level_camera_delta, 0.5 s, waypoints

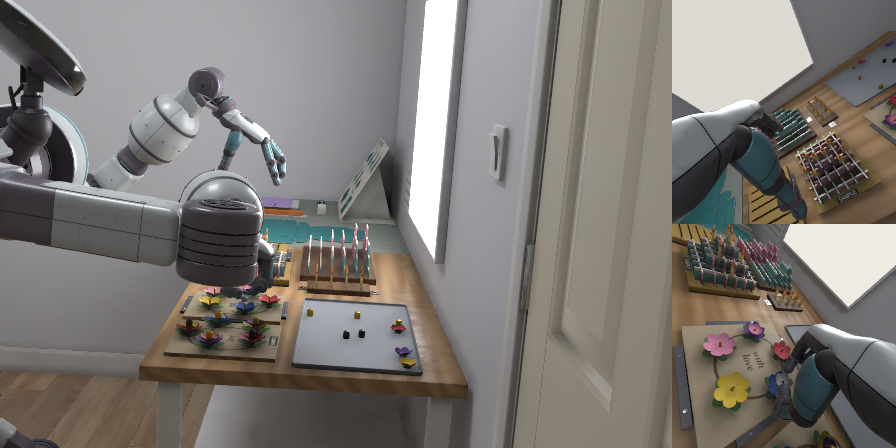R -153 494 1761, 0 100 0, 75 1 66, 11, tips 24 35 133, 26 77 135, 8 54 88. L -199 296 2175, 0 100 0, -100 0 2, 119, tips 21 14 152, 30 -130 154, 6 -130 154. Camera 538, 1 18 98, 100 -7 0

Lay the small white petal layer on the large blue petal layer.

R502504500501502500499t500500500i500499500m500500500 L500500500
